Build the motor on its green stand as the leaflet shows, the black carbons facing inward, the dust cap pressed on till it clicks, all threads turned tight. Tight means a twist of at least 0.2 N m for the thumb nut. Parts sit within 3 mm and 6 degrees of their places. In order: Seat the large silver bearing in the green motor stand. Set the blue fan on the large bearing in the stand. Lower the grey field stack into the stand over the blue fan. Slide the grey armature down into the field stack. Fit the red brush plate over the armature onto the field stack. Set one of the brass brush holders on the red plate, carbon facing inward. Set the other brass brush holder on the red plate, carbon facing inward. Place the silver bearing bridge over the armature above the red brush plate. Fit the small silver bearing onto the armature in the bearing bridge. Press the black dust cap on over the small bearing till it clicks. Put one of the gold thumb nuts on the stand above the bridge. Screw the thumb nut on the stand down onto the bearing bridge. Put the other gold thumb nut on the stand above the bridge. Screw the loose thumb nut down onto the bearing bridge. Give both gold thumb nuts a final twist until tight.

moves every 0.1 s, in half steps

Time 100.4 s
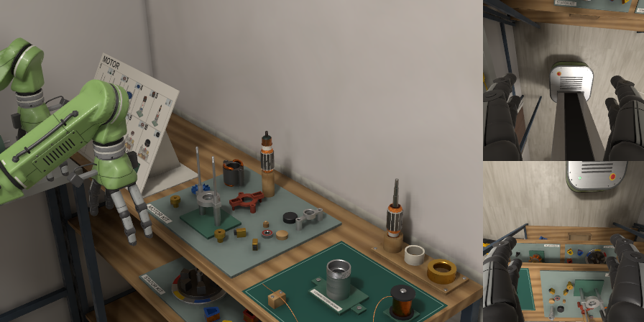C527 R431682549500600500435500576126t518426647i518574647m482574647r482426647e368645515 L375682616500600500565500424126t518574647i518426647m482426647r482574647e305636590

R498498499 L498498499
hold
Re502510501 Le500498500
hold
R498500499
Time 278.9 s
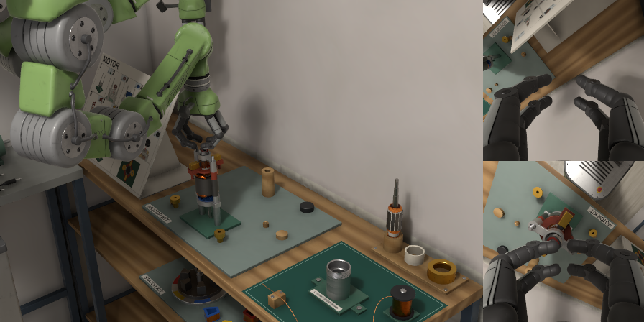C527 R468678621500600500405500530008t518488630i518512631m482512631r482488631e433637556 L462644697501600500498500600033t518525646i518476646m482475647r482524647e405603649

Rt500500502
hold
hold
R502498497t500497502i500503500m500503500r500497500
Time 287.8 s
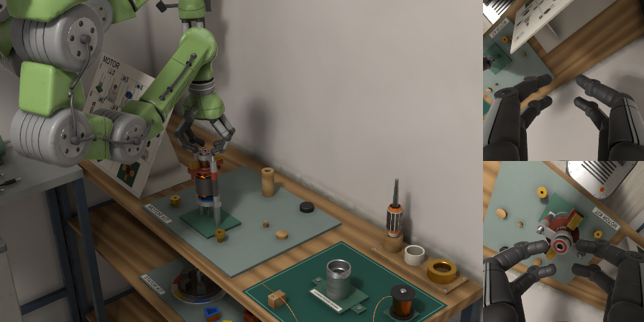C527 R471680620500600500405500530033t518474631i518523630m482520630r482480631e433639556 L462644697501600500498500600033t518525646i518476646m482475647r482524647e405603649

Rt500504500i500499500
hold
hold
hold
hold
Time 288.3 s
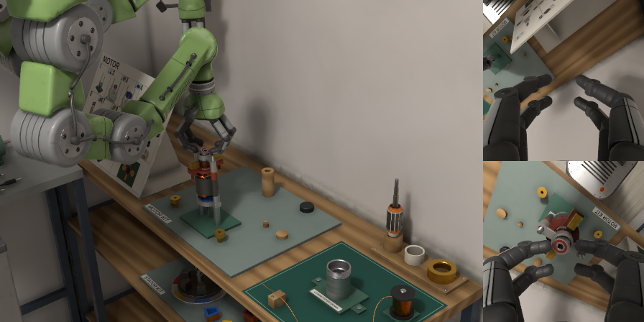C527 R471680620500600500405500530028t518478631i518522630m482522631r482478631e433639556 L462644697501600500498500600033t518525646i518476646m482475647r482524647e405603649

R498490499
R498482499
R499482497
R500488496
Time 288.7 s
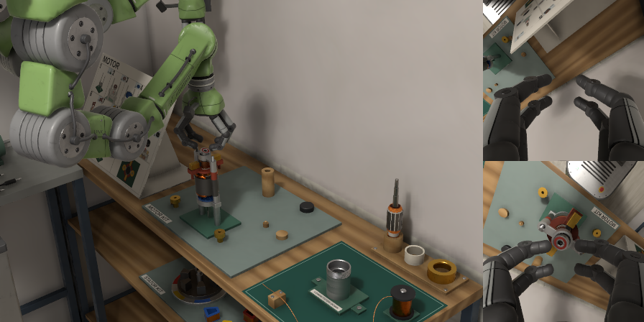C527 R471678620500600500405500530027t518478631i518522630m482522631r482478631e433637556 L462644697501600500498500600033t518525646i518476646m482475647r482524647e405603649

hold
hold
hold
R501498498t500506500i500495501m500494500r500506500
R503498499t500511500i500489501m500489500r500511500
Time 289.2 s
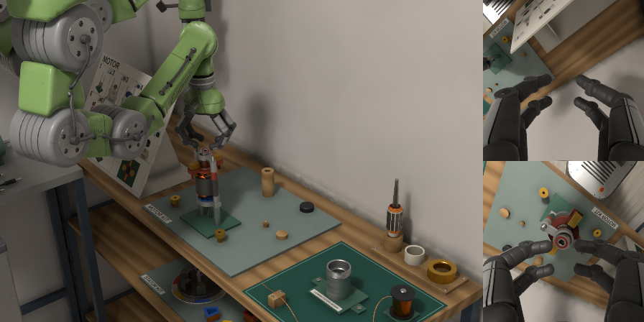C527 R472677620500600500405500530023t518481631i518520631m482520631r482481631e433637556 L462644697501600500498500600033t518525646i518476646m482475647r482524647e405603649

Rt500503499i500497499m500496499r500504499
Rt500507495i500488493m500488493r500512493
R499502497t500500499i500496500m500497500r500503500
R499504497t500501502m500497502r500503502
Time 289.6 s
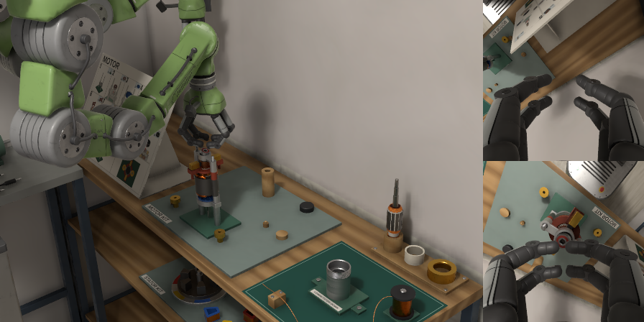C527 R472677620500600500405500530007t518487628i518510628m482510628r482490628e434637556 L462644697501600500498500600033t518525646i518476646m482475647r482524647e405603649

Rt500501503
R497502498t500500501i500498499m500498499r500502499
R496502500t500509495i500486492m500486492r500514492
R496502500t500514490i500479485m500478485r500522485
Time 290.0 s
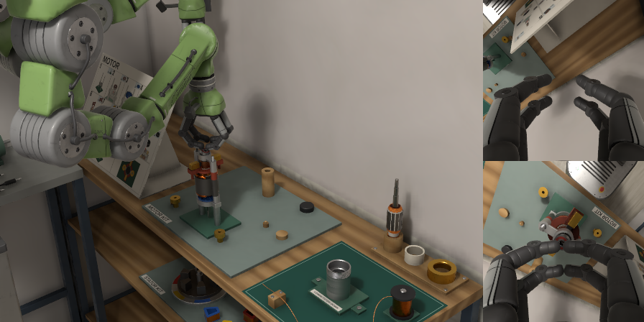C527 R471678620500600500405500530000t518491628i518504627m482506627r482494628e433637556 L462644697501600500498500600033t518525646i518476646m482475647r482524647e405603649

R497502498t500501501i500503502m500503502r500497502
R498504496
R499506497t500497503i500507504r500494503
R499506497t500498501
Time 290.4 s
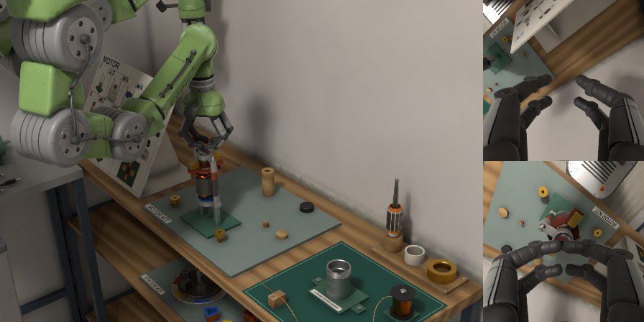C527 R471678620500600500405500530001t518490630i518507628m482510630r482490630e433638556 L462644697501600500498500600033t518525646i518476646m482475647r482524647e405603649

Ri500505504m500501501r500499501
Ri500505504
hold
Ri500506505
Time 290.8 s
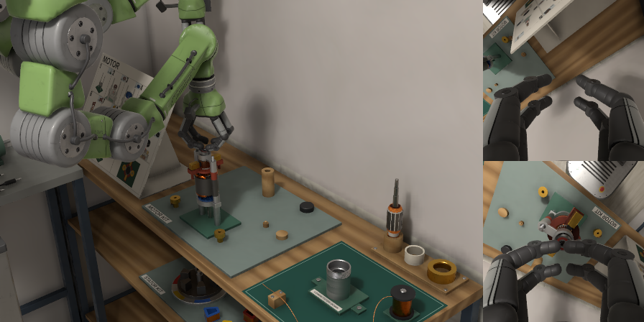C527 R471679620500600500405500530003t518489630i518508628m482511631r482489631e433638556 L462644697501600500498500600033t518525646i518476646m482475647r482524647e405603649

Ri500506505
Ri500506505
hold
Ri500505504
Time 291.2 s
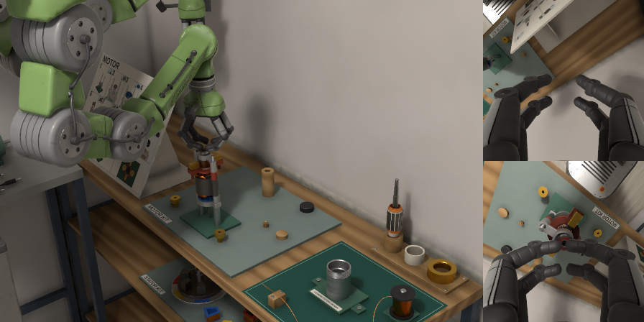C527 R471679620500600500405500530005t518490630i518510630m482511631r482489631e433638556 L462644697501600500498500600033t518525646i518476646m482475647r482524647e405603649

hold
Rt500500502
R498502496
R499500497t500499502
hold
R500500496
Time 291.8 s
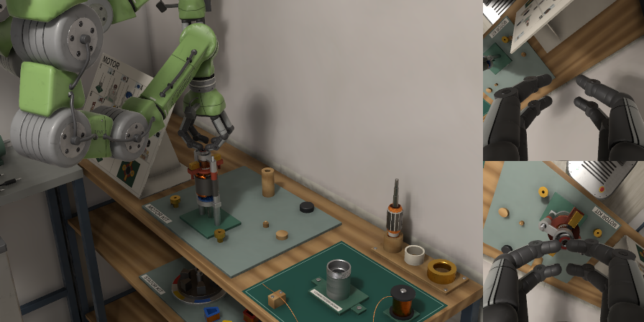C527 R472678620500600500405500530005t518490631i518511632m482511631r482489631e434637556 L462644697501600500498500600033t518525646i518476646m482475647r482524647e405603649

R500498496
R499496497t500499500i500503502
R497496498t500500499i500502501
R494498499i500501500
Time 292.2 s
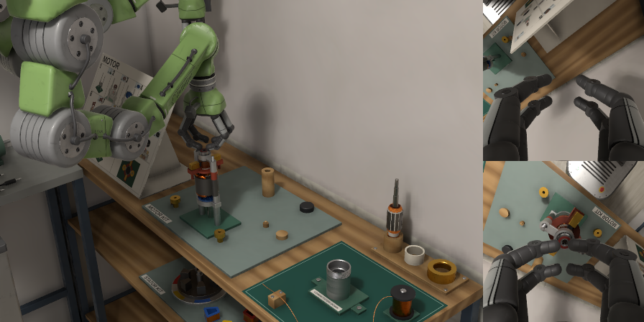C527 R472678620500600500405500530009t518489631i518514633m482511631r482489631e433637556 L462644697501600500498500600033t518525646i518476646m482475647r482524647e405603649

Ri500499499
Ri500497498
Ri500497498
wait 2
R501498498
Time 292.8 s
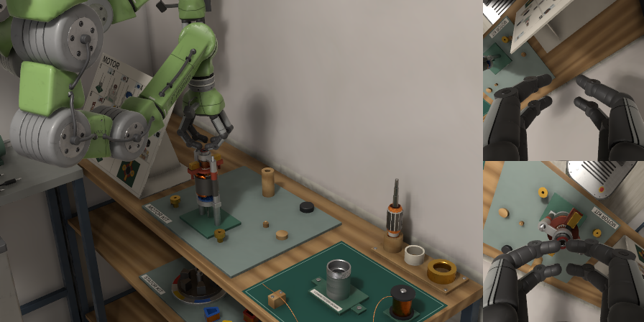C527 R471678620500600500405500530006t518489631i518511631m482511631r482489631e433637556 L462644697501600500498500600033t518525646i518476646m482475647r482524647e405603649

Rt500498500i500501500m500501500r500498500
hold
Rt500499500
Rm500501500
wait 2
R499500497
R498504496
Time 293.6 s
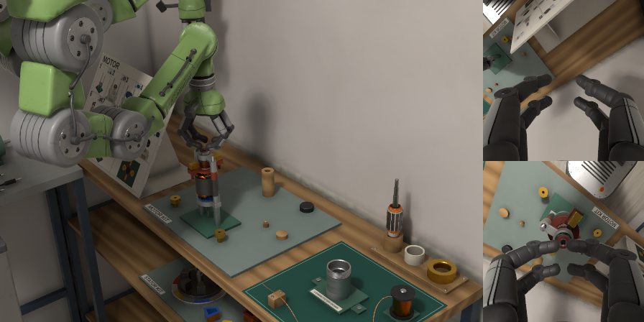C527 R471678620500600500405500530008t518488631i518512631m482512631r482487631e433637556 L462644697501600500498500600033t518525646i518476646m482475647r482524647e405603649

R498506496
R498508499
R498508499
R499510497
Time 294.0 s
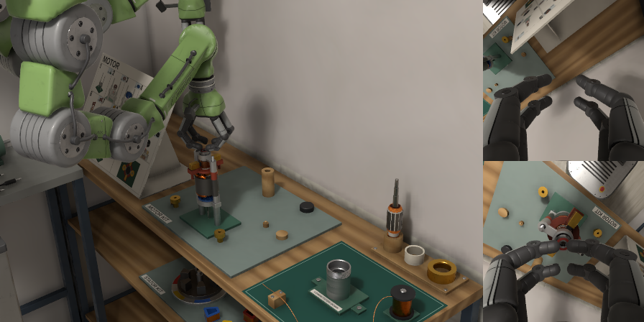C527 R471679620501600500405500530007t518488630i518512630m482512631r482487631e433638556 L462644697501600500498500600033t518525646i518476646m482475647r482524647e405603649

R499510497
Rt500499501
Ri500501501
R498510496t500499502
hold
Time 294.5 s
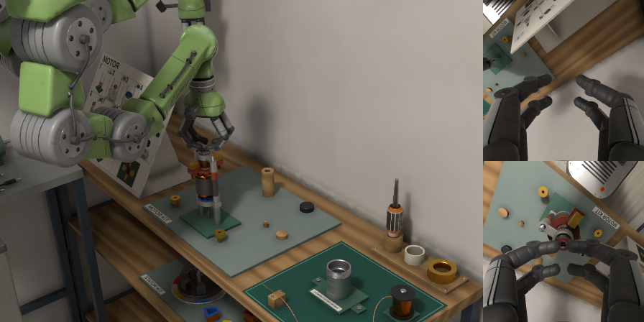C527 R471679620500600500405501530008t518488629i518512629m482512631r482487631e433638557 L462644697501600500498500600033t518525646i518476646m482475647r482524647e405603649

Ri500501502
Rt500499503
R497512493
R497516493i500501503
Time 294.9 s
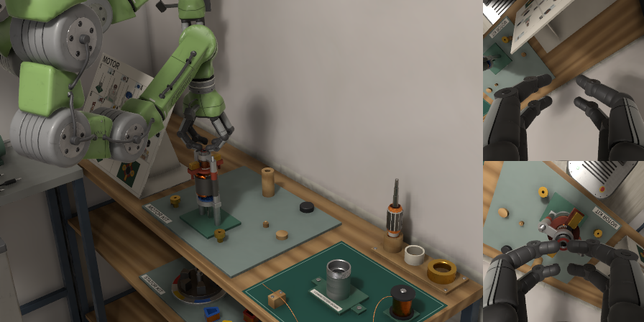C527 R471679620501600500405501530008t518489630i518512629m482512631r482487631e433638556 L462644697501600500498500600033t518525646i518476646m482475647r482524647e405603649

R496520495t500498503
R498522496
Ri500501503
hold
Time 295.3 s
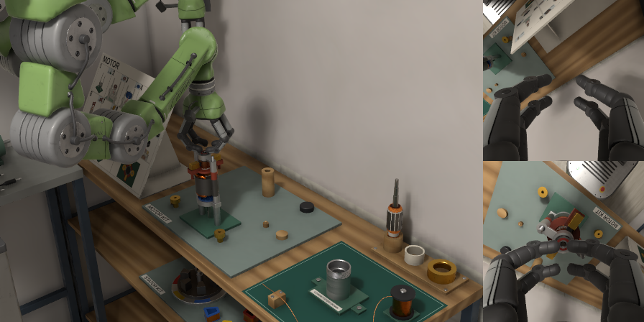C527 R471680620501600500405501530008t518488630i518512630m482512631r482487631e433639556 L462644697501600500498500600033t518525646i518476646m482475647r482524647e405603649

Rt500498504
Ri500501504
hold
R496518495t500497504i500502504
